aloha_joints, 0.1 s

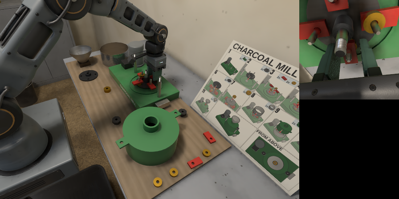R joints -13 44 82 0 55 12, 583 124 88, 0 0 -100, -3 100 0, 35. Torso joints 474. Base. Camera 243 -420 521, 37 64 -67, 87 -50 1
[-0.233, 0.760, 1.423, -0.003, 0.960, 0.208, 0.37, 0.474, 0.000, 0.000, 0.000]

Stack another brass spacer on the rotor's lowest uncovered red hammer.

[-0.231, 0.740, 1.420, -0.002, 0.983, 0.205, 0.37, 0.474, 0.000, 0.000, 0.000]
